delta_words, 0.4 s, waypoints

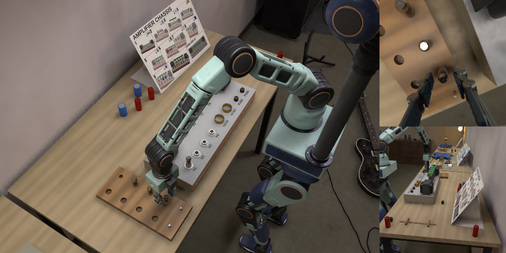R -91 1156 586, 1 100 1, 68 -1 73, 43. Base. Camera 2040, 0 79 62, 100 0 0

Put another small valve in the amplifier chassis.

R down 6 tipaway 0 B500500500
